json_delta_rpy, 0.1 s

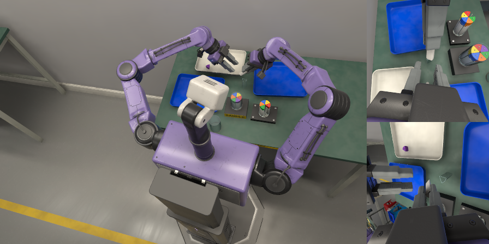R 520 -3 146, -1 57 -82, 28 -78 -55, 12. L 525 61 140, -1 -65 -76, -99 11 -9, 30. Base. Camera -252 -227 1257, 35 31 -88, 37 -91 -17

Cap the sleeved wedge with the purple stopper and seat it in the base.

{"right": {"position": {"x": -0.2, "y": 2.3, "z": -2.0}, "rotation": {"roll": -5.3, "pitch": -2.9, "yaw": 7.8}, "grip": 0.08}, "left": {"position": {"x": 5.7, "y": 15.6, "z": -7.9}, "rotation": {"roll": 4.6, "pitch": -3.4, "yaw": -6.5}}}
